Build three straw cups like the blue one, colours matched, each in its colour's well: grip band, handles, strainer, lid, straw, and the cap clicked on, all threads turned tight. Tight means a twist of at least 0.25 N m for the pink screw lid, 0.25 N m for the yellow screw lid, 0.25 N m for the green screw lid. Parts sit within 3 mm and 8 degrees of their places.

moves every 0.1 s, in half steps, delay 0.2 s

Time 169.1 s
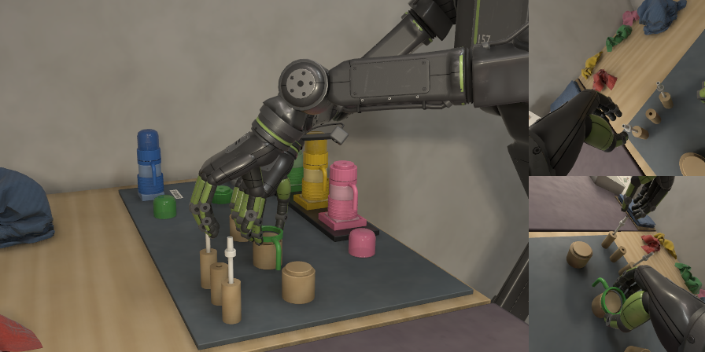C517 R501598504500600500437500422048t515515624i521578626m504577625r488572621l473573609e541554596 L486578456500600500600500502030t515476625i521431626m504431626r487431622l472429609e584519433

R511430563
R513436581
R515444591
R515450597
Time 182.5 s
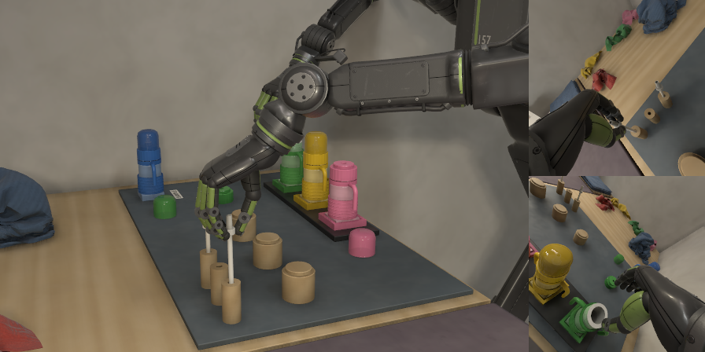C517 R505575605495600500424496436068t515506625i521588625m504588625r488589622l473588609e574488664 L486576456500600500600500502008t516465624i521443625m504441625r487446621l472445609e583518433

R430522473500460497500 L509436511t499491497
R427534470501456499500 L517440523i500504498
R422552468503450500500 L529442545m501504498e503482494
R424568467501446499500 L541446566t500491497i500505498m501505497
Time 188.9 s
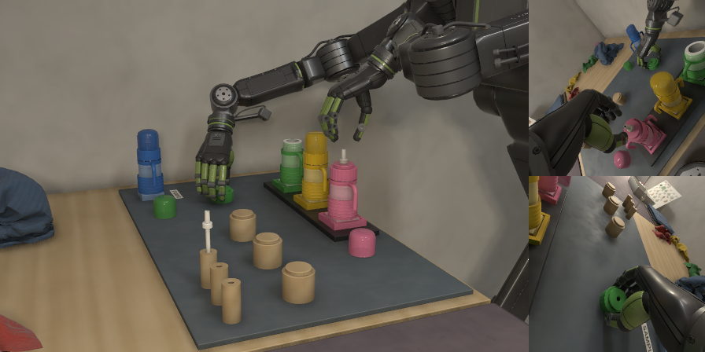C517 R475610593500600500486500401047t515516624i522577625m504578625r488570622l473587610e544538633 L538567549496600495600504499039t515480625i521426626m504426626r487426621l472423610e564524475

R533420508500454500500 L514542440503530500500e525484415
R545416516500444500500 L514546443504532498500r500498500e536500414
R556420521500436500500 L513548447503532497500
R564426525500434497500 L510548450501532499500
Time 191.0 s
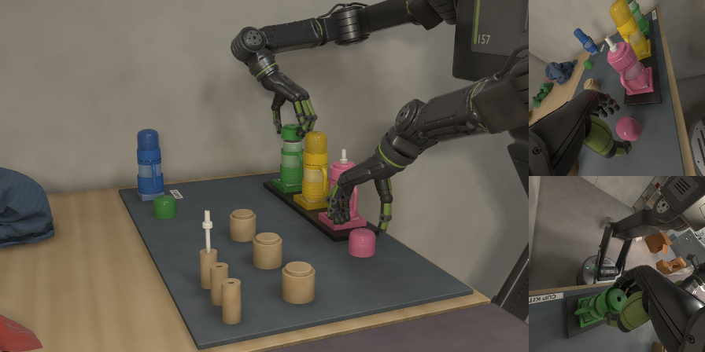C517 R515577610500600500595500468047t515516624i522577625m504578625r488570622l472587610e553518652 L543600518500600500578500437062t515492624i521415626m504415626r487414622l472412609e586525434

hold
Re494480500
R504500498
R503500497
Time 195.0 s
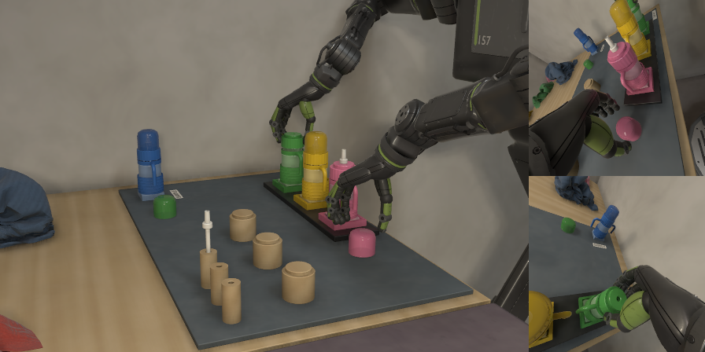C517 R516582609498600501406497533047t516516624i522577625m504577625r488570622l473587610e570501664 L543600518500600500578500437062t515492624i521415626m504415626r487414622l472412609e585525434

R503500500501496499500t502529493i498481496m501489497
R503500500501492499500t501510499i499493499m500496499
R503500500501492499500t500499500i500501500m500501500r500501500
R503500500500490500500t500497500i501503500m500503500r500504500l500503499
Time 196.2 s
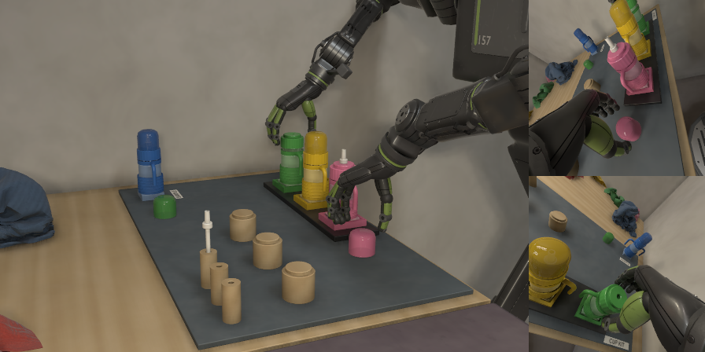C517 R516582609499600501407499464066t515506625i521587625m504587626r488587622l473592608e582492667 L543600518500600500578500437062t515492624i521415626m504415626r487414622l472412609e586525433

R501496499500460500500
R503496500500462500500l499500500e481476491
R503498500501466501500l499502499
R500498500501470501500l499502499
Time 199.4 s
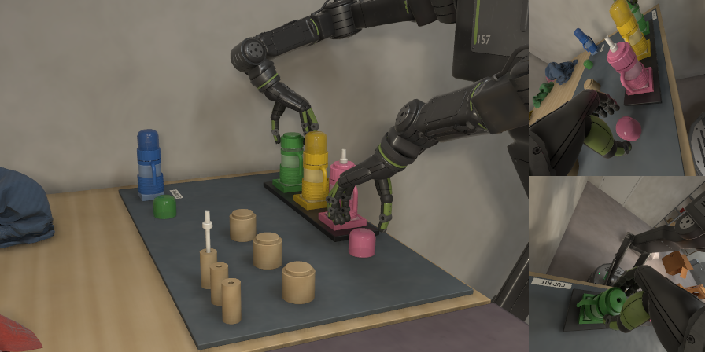C517 R516582610500600500600500495051t515512625i521578626m504577626r488577622l473582611e548514649 L543600518500600500578500437062t515492624i521415626m504415626r487414622l472412609e586525433

Rt504541488i499480495m500489496
R503496500501506501500t504538489i499479495m500488496
R504498498501520501500t504539488i499476494m501485496r500497500l500499500
R504498498500536500500m501484496
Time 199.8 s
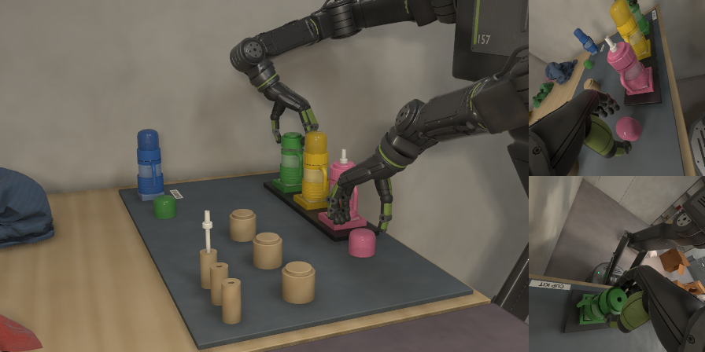C517 R515582610500600501600500492047t515516624i521578625m504578626r488573622l472589609e548514649 L543600518500600500578500437062t515492624i521415626m504415626r487414622l472412609e586525433

R504500498497564500500t504538488l500499500
R505502497499592501500
R505502497499604501500l500498500
R504502498499606501500
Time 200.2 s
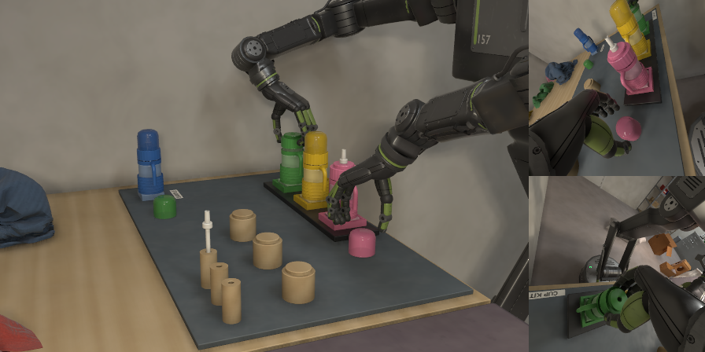C517 R516583610500600501593501464047t515516624i521578625m504577625r488570622l472588609e551513652 L543600518500600500578500437062t515492624i521415626m504415626r487414622l472412609e586525434

R504502498499606501500
R504502498499606501500
R503502500499606501500m501485496l500499500
R504502501499604501500
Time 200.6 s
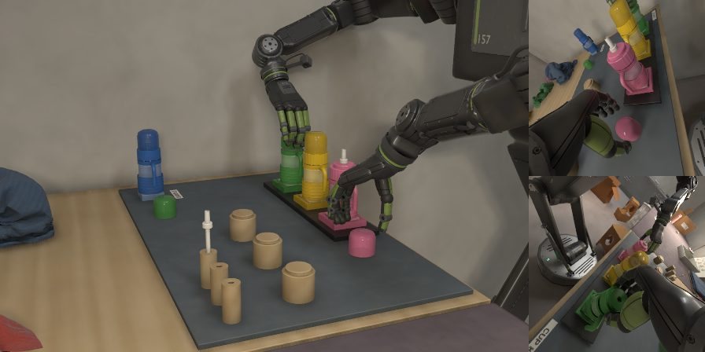C517 R516583609500600501539501408047t515516624i521578625m504577625r488570622l472586609e564505661 L543600518500600500578500437062t515492624i521415626m504415626r487414622l472412609e586525434

R504502501499584501500e542466513
R501502501499558501500
R501502501499548501500l500499500
R503502503501546501500
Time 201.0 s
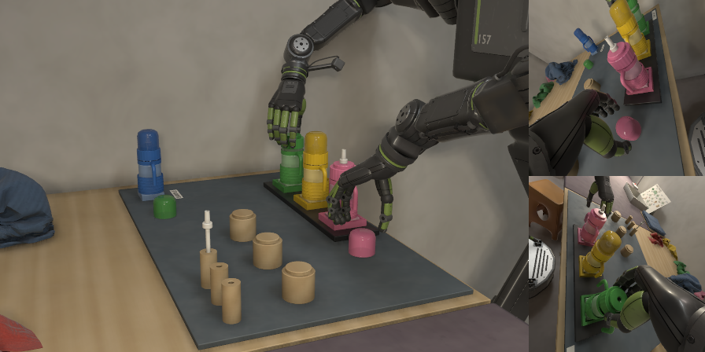C517 R516583609500600501463501407047t515516624i521578625m504577625r488570622l472585609e576493666 L543600517500600500578500437062t515492624i521415626m504415626r487414622l472412609e586525434

R503502500501542501500
R503502500500536500500
R503502500500532500500e496482496
R503502500500530500500
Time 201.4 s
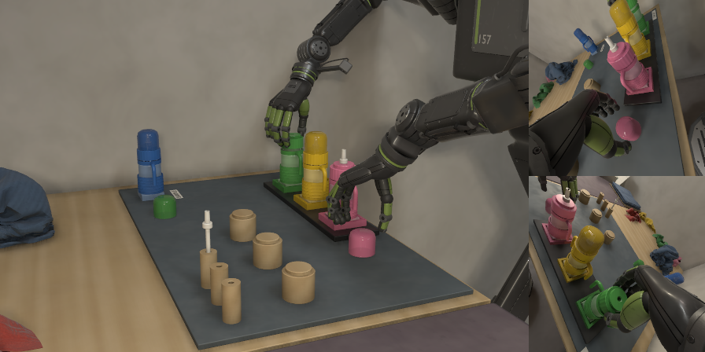C517 R516583609500600501437501422047t515516624i521578625m504577625r488570622l472584609e578489666 L543600518500600500578500437062t515492624i521415626m504415626r487414622l472412609e586525434

R504502498500528500500
R503502500501528501500
R501502501501530501500
R501502501500534500500
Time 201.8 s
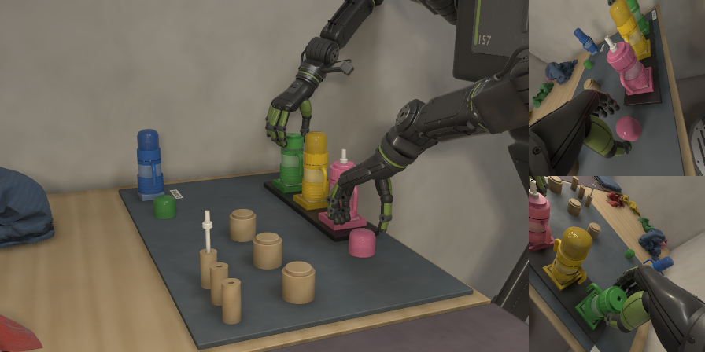C517 R516583609500600500421500439047t515516624i521578625m504577625r488570622l472584609e578488666 L543600518500600500578500437062t515492624i521415626m504415626r487414622l472412609e586525434

R503502500500548500500
R501502501501566501500
R501502501501580501500
R500504500501592501500
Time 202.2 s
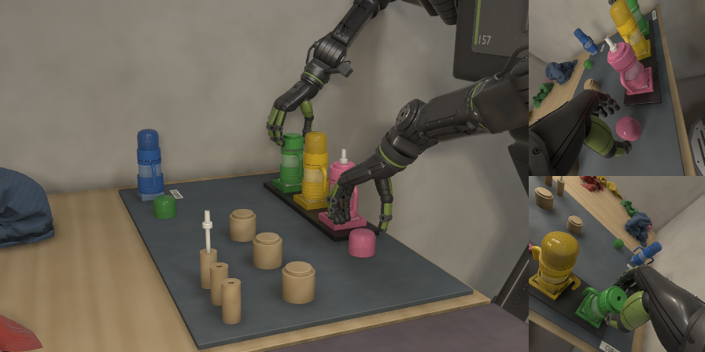C517 R516583609500600500407500463047t515516624i521578625m504577625r488570622l472584609e580492667 L543600518500600500578500437062t515492624i521415626m504415626r487414622l472412609e586525434

R500502500501590501500
R501502501501552501500
R501502501501518501500
hold
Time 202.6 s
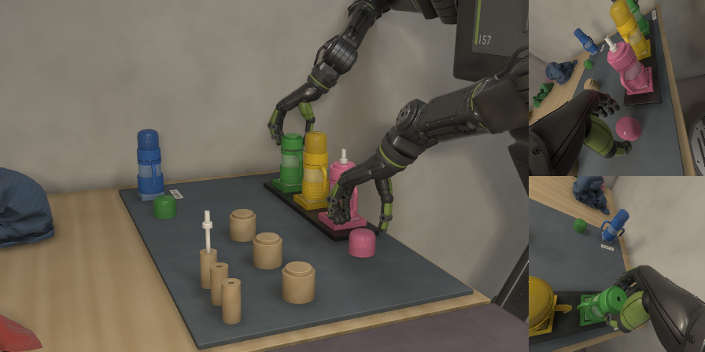C517 R515583609500600500403500525047t516516624i521578625m504577625r488570622l472584609e571500664 L543600518500600500578500437062t515492624i521415626m504415626r487414622l472412609e586525434

hold
R503498500500500500500
hold
hold
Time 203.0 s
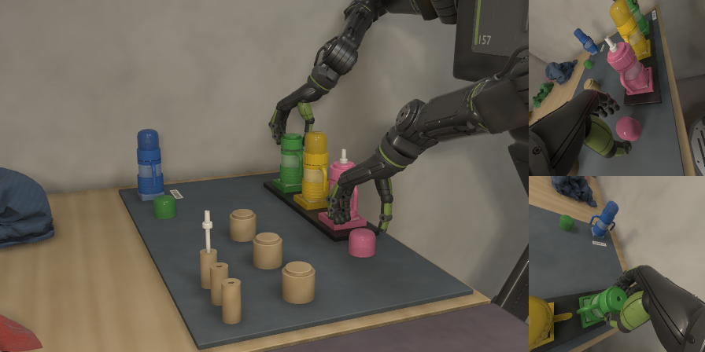C517 R515583609500600500406500533047t516516624i521578625m504577625r488570622l472584609e570501664 L543600518500600500578500437062t515492624i521415626m504415626r487414622l472412609e585525434

hold
R503498500500500500500
hold
R501498499
hold
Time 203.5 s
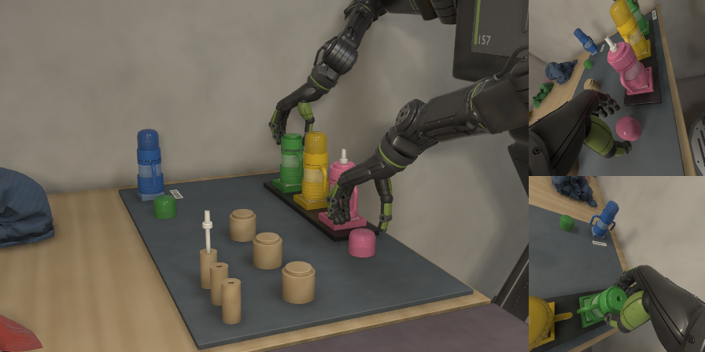C517 R515583609500600499405501533047t516516624i521578625m504577625r488570622l472584609e570501664 L543600518500600500578500437062t515492624i521415626m504415626r487414622l472412609e586525434

Rt502533491i499480496m501487497l500499500
R503500500501496501500t501514498i499491499m500495499
R501502501503492503500t500499500i500501500m500501500r500501500l500501500
R503502503503492500500t500497500i500503500m500503500r500503500
R501502501503492500500t499496500i500504500m500505500r500505500l500506500
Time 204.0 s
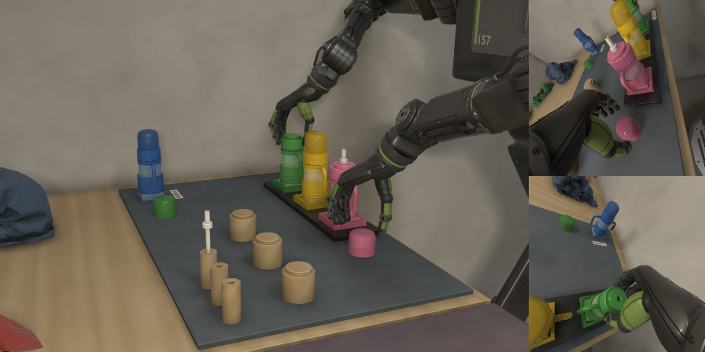C517 R515583609500600500405500532047t516516624i521578625m504578626r488570622l472583609e570501664 L543600518500600500578500437062t515492624i521415626m504415626r487414622l472412609e586525434

R503500500501482501500t499490500i500510500m500510500r500513500l500507499
R503496500500466500500t499492500i500508500m500506500r500513500l501503500
R504494498500440500500t499496500i500502500r500510500l500499500
R504494498500416500500t500501500l500501500
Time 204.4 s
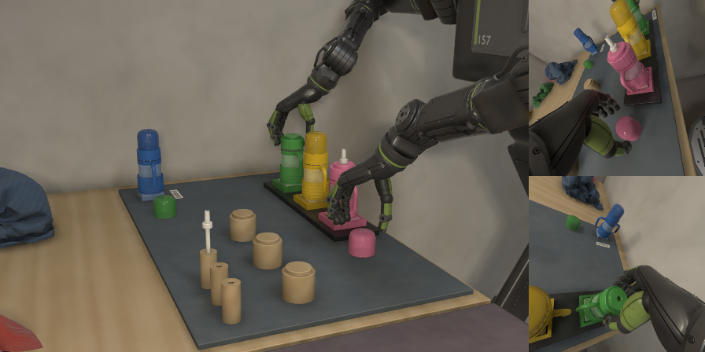C517 R515584609500600501402500519064t516508624i521586626m504586626r488580622l472590609e573499665 L543600518500600500578500437062t515492624i521415626m504415626r487414622l472412609e586525434

R506494500500420500500t500502500l499500500
R503494500500440500500l500499500
R501496499500454500500l500499500
R501496499500458500500
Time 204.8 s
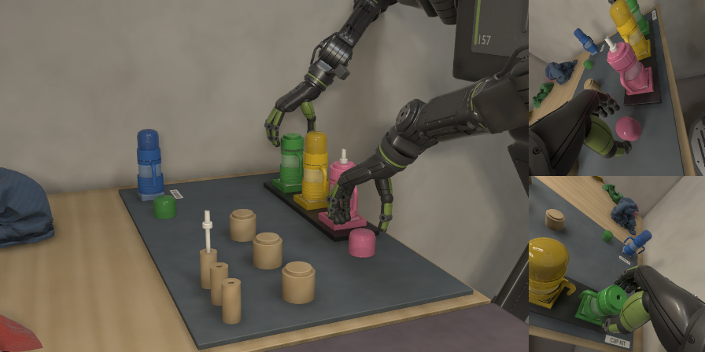C517 R516583609500600501406500466065t515507624i521586625m504587626r488586622l472589609e580492666 L543600518500600500578500437062t515492624i521415626m504415626r487414622l472412609e586525433

R503496500500458500500
R503496500500462500500e485480492
R501496499500466500500
R501496499501468501500
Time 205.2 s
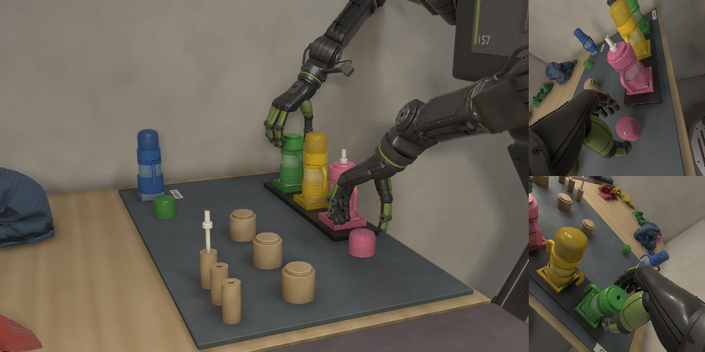C517 R516583609500600501419501441065t515507624i521586625m504587626r488586622l472588609e578488666 L543600518500600500578500437062t515492624i521415626m504415626r487414622l472412609e586525433

R503498500501470501500e499512501
R504498498500470500500
R505498497499468499500
R505498497500468500500e502528504
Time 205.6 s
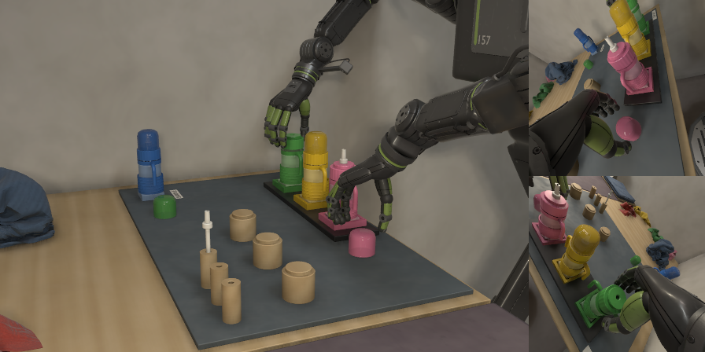C517 R516583610500600502436501423065t515507624i521586625m504587626r488586622l472588609e577487665 L543600518500600500578500437062t515492624i521415626m504415626r487414622l472412609e586525433

R503498497500460500500
R503498497501436499500
R504498498501414499500
R503498497500400500500
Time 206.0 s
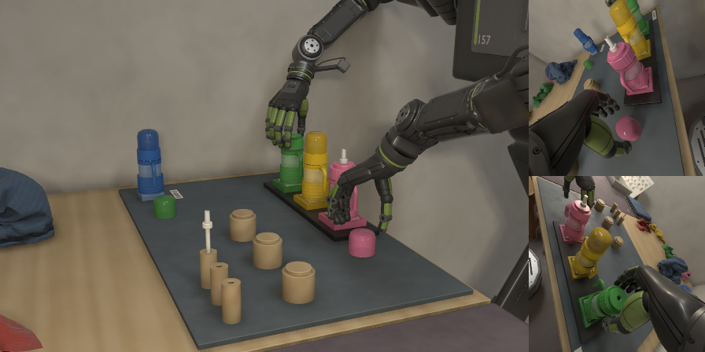C517 R516583610500600501464501407065t515507624i521586625m504587626r488586622l472588609e575495665 L543600518500600500578500437062t515492624i521415626m504415626r487414622l472412609e586525433

R503498497500394500500
R503498497501392499500
R503498500503392500500
R501498501503392500500e435538456
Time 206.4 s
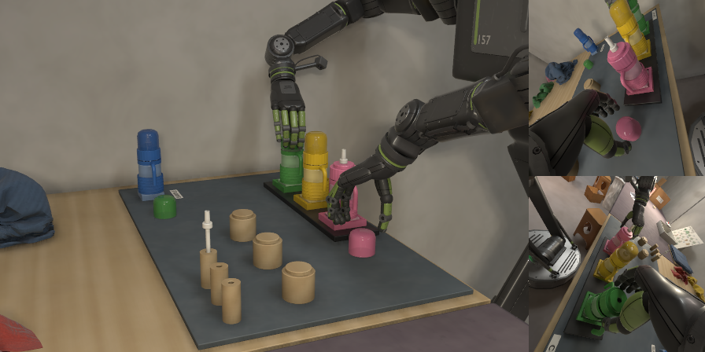C517 R516583609500600500528500404065t515507624i521586625m504587626r488586622l472588609e566503662 L543600518500600500578500437062t515492624i521415626m504415626r487414622l472412609e586525433

R501498501503392500500
R500496503504394501500
R500498503504400501500
R501498501503438500500
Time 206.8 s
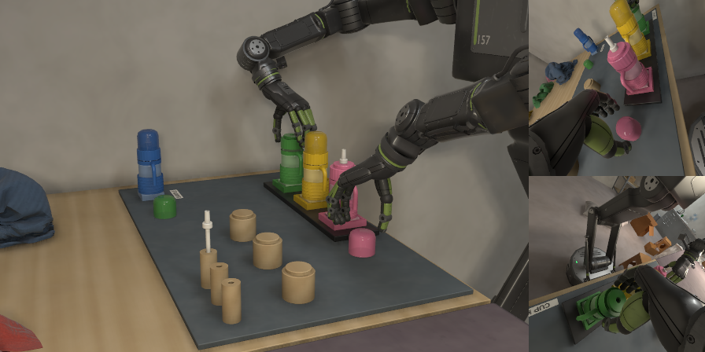C517 R516583609500600499589500455065t515507624i521586625m504587626r488586622l472588609e552512653 L543600518500600500578500437062t515492624i521415626m504415626r487414622l472412609e586525433

R503500500503478500500
hold
hold
R503498500500504500500t500505500i500495500m500495500r500495500l500494500
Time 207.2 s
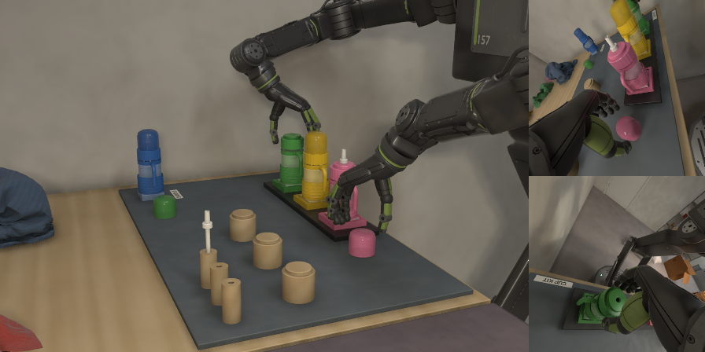C517 R515583610500600500600500502065t515507624i521586625m504587626r488586622l472588609e547515648 L543600517500600500578500437062t515492624i521415626m504415626r487414622l472412609e586525433

R503498500500508500500
R503498500501508501500t500505500i500495500m500495500r500495500
R503496500501506501500t500505500i500495500m500495500r500495500l500495500
R503496500500506500500i500495500m500494500r500495500l500495500
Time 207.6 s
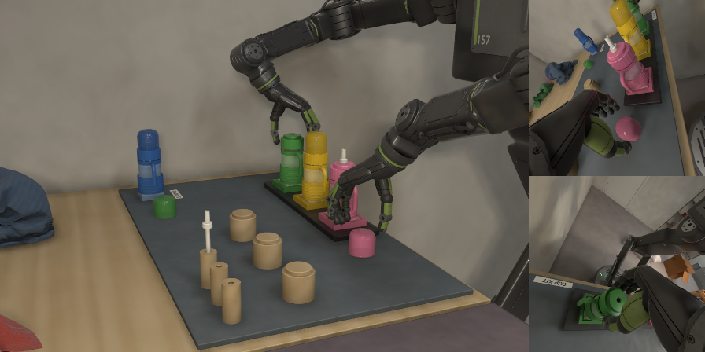C517 R516583610500600500600500499058t515510624i521582625m504583626r488583622l472583609e547515648 L543600518500600500578500437062t515492624i521415626m504415626r487414622l472412609e586525434

R501498499500506500500t500499500i500495500m500494500r500495500l500495500
R501498499500504500500t500501500i499500500m500499500r500495500l500496500
R503498500500504500500t501516498i499494499m500497499
R503498500500504500500t503532494i499486498m500494498
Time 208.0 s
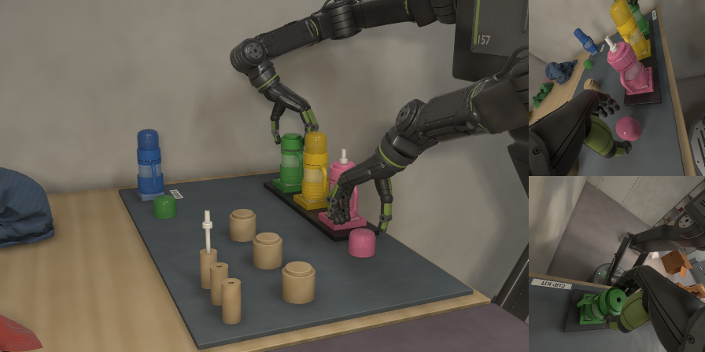C517 R516583610500600501600500494051t515512624i521578626m504577626r488577622l472578609e548515649 L543600518500600500578500437062t515492624i521415626m504415626r487414622l472412609e586525433

R503498500500508500500t504541488i500479496m501489497
R504498498499522501500i500479495m501488496
R504500498499540501500t504539488i499475494m501485496r499497500l500497500
R504500498500568500500m500484496
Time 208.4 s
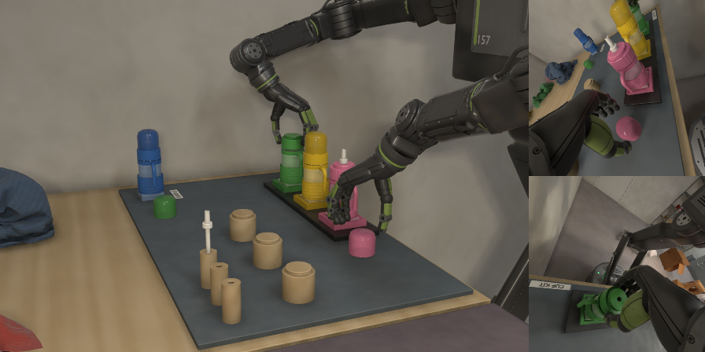C517 R515583610500600501600500490048t515516624i521579626m504578626r488573622l472575609e548515649 L543600518500600500578500437062t515492624i521415626m504415626r487414622l472412609e586525433

R505502497500592500500r500498500
R505502497499604501500
R504504498499606501500
R504504498499606501500
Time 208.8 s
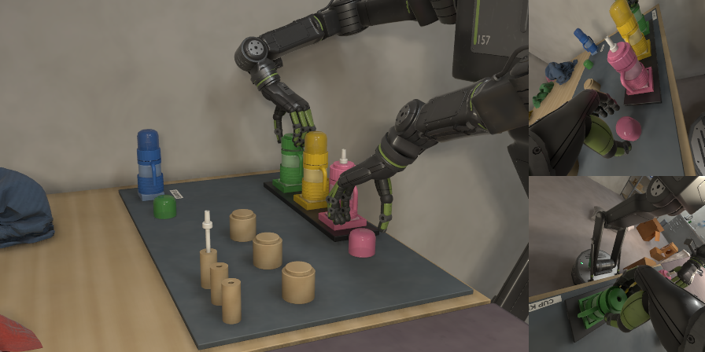C517 R516583610500600501584501445047t514516624i521578625m504578625r487571622l472572609e554512654 L543600518500600500578500437062t515492624i521415626m504415626r487414622l472412609e586525433

R506502500499606501500
R504502501499608501500
R503502500499604501500e558452522
R503502500499582501500
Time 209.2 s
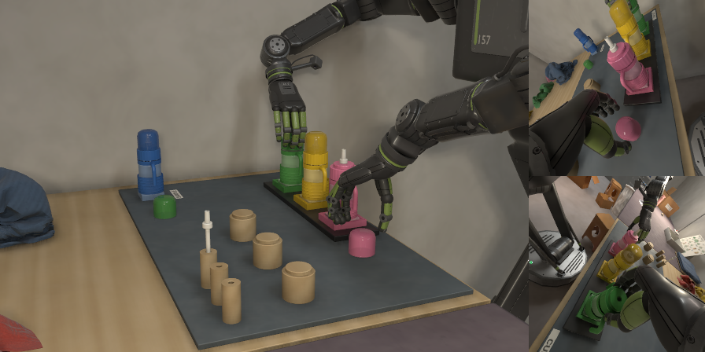C517 R516583609500600501519501402047t514516624i521578625m504578625r488571622l472572609e568502663 L543600518500600500578500437062t515492624i521415626m504415626r487414622l472412609e586525433

R503502503499558501500
R503502503500546500500
R501502501501544501500e503470497
R501502501501542501500
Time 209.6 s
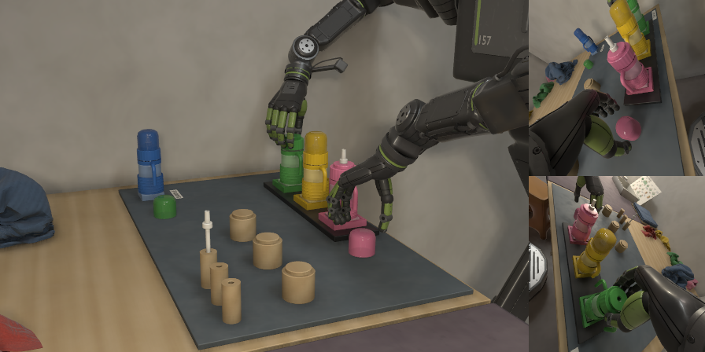C517 R516583609500600500454500411047t514516624i521578625m504578626r488571622l472572609e577492666 L543600518500600500578500437062t515492624i521415626m504415626r487414622l472412609e586525433

R503502500501534501500e487468491
R503502500500528500500
R503502500500526500500
R503502500500528500500
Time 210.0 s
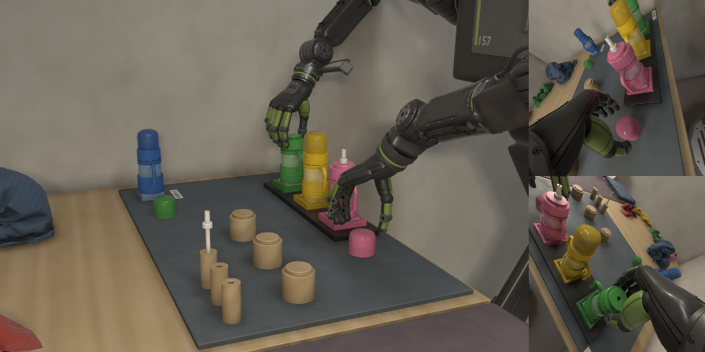C517 R516583609500600501433500426047t515516624i521578625m504578626r488571622l472572609e576487665 L543600518500600500578500437062t515492624i521415626m504415626r487414622l472412609e586525434

R503502500500528500500
R501502501501528501500
R501502501501528501500
R501502501500534500500
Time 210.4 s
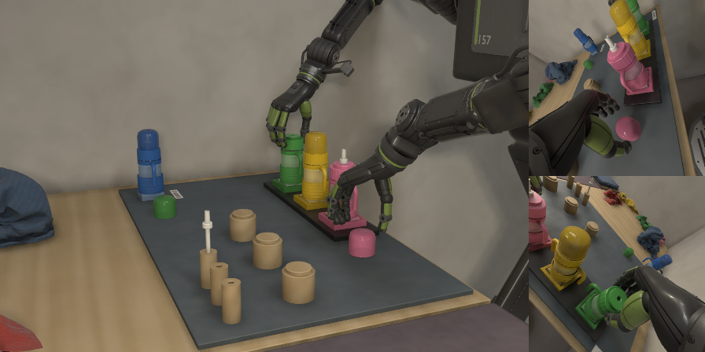C517 R516583609500600500419500441047t515516624i521578625m504578626r488571622l472572609e578488665 L543600518500600500578500437062t515492624i521415626m504415626r487414622l472412609e585525434

R503504500501554499500
R501504501501570501500
R501502501500582503500
R500504500501596501500t505539487m501486496
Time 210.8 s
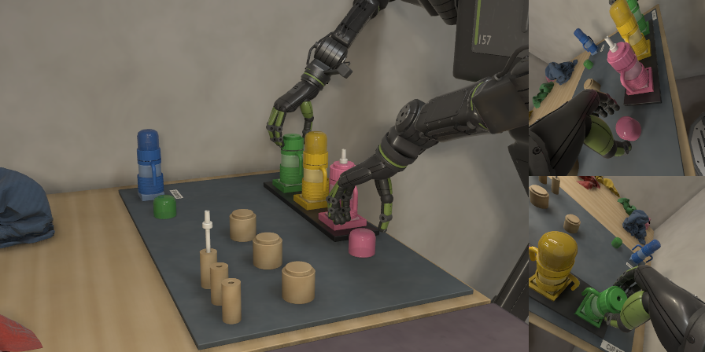C517 R516583609501600500404501473047t515516624i521578625m504578626r488571622l472572609e578494666 L543600518500600500578500437062t515492624i521415626m504415626r487414622l472412609e586525434

R500504500501580501500
R501502501501540501500
R501502501501512501500
hold
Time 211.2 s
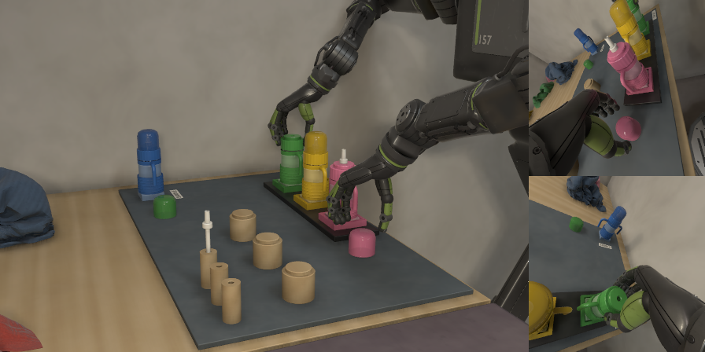C517 R515583609500600500404500527047t515516624i521578625m504578625r488571622l472572609e570500664 L543600518500600500578500437062t515492624i521415626m504415626r487414622l472412609e586525434

hold
R503498500500500500500
hold
hold
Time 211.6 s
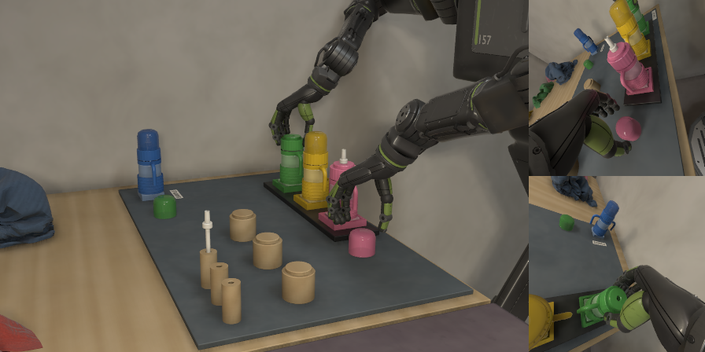C517 R515583609500600500405500532047t516516624i521578625m504578625r488571622l472572609e570501664 L543600518500600500578500437062t515492624i521415626m504415626r487414622l472412609e586525434

hold
R503498500500500500500
hold
hold
hold
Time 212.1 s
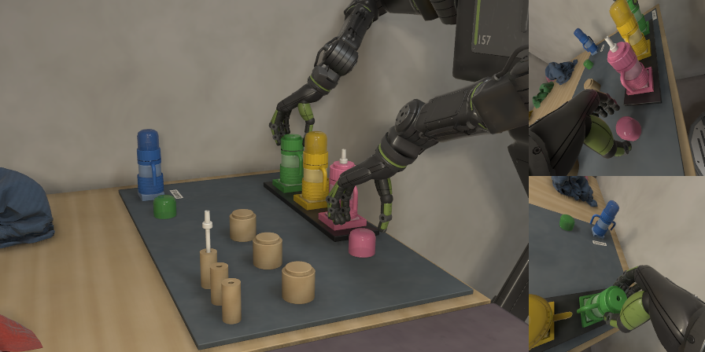C517 R515583609500600499405500532047t516516624i521578625m504578625r488571622l472572609e570501664 L543600518500600500578500437062t515492624i521415626m504415626r487414622l472412609e586525434

R501500499501496501500t502528493i499483497m500490498
R500502500504492501500t500508499i500495500m500497500
R501502501503492500500t500499500i500501500m500501500r500501500l500501500
R501502501500492500500t499497500i500503500m500504500r500504500l500504500
R501500501500480500500t499495500i500505500m500506500r500507500l500507500
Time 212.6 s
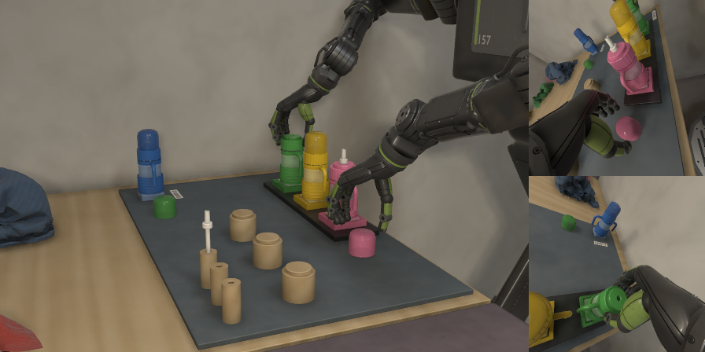C517 R515583609500600501404500529049t517515624i521579626m504578626r488571622l472572609e570501664 L543600518500600500578500437062t515492624i521415626m504415626r487414622l472412609e586525434

R501498501501460501500t499489500i500511500m500510500r500513500l500515500
R503496500500434500500t499492500i500506500m500505500r500512500
R507494498501416499500t499497500i500501500
R506492500500424500500t499502500
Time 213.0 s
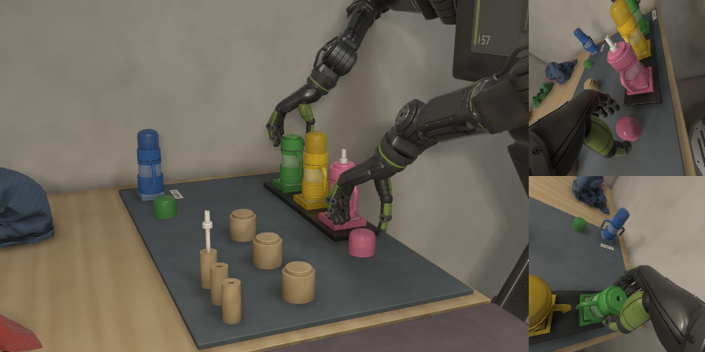C517 R515584609500600501401500513061t516509624i521585626m504585626r488579622l472581610e573498665 L543600518500600500578500437062t515492624i521415626m504415626r487414622l472412609e586525434

R501494499499444501500
R501496499500454500500
R501496499500458500500t500501500
R503496500500460500500
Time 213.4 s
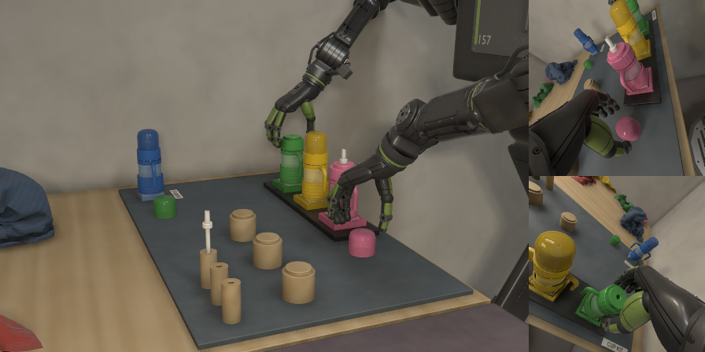C517 R516584609500600501408500460065t515507624i521587626m504587626r488586622l472589609e579491666 L543600518500600500578500437062t515492624i521415626m504415626r487414622l472412609e586525433

R503496500500462500500e484478491
R501496499501468501500
R501498499501472501500
R504498498500474500500
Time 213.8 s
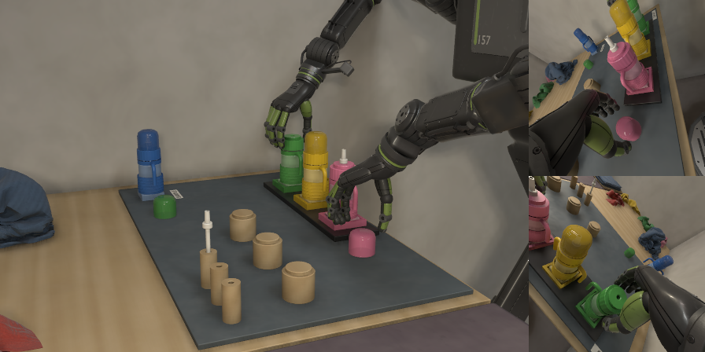C517 R516583610500600501426501432065t515507624i521587626m504587626r488586622l472589609e576485664 L543600518500600500578500437062t515492624i521415626m504415626r487414622l472412609e586525433

R504498498500474500500
R503498497500474500500
R505498497500474500500
R504498498500472500500
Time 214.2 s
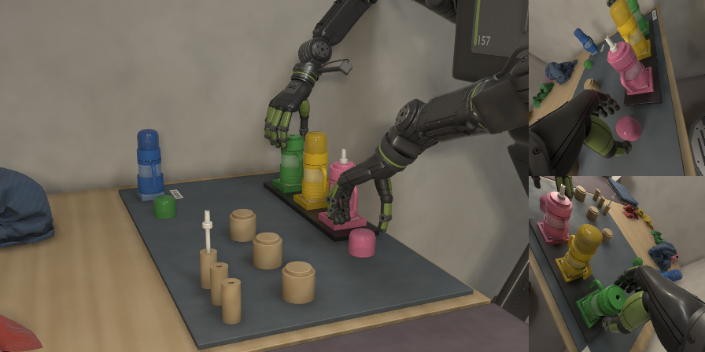C517 R516583610500600501439501421065t515507624i521587626m504587626r488586622l472589609e576487664 L543600518500600500578500437062t515492624i521415626m504415626r487414622l472412609e586525433

R504498498500460500500
R504498498501434499500
R503498497501412499500
R501498496500400500500
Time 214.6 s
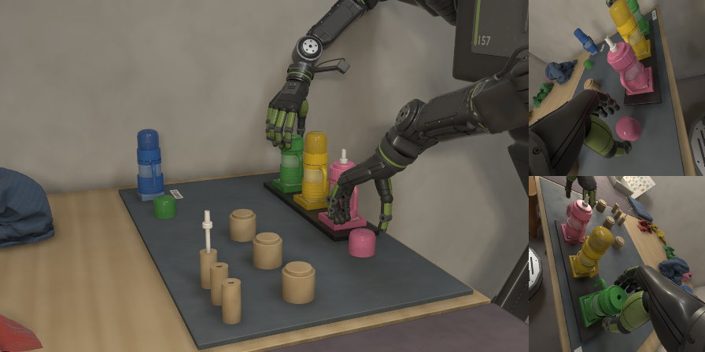C517 R516584610500600501459501409065t515507624i521587626m504587626r488586622l472589609e575491665 L543600518500600500578500437062t515492624i521415626m504415626r487414622l472412609e586525433

R503498497500394500500
R503498500503392500500
R503498500504392498500e437556460
R501498501504392498500
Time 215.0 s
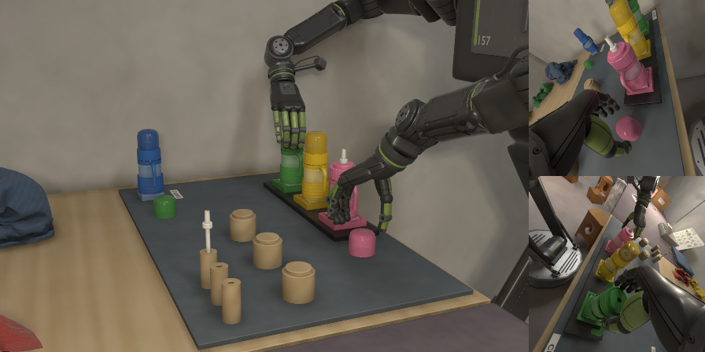C517 R516584609499600500530500405065t515507624i521587626m504587626r488586622l472589609e566504662 L543600518500600500578500437062t515492624i521415626m504415626r487414622l472412609e586525433

R500496503503394500500
R501498501503394500500
R501498501503402500500
R501498501503442500500
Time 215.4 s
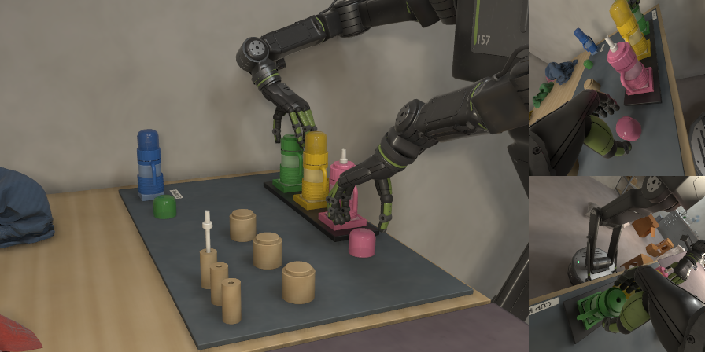C517 R516583609500600500590500457065t515507624i521587626m504587626r488586622l472589609e553514653 L543600518500600500578500437062t515492624i521415626m504415626r487414622l472412609e586525433

R501498501503482500500
hold
R503498500501500501500
hold
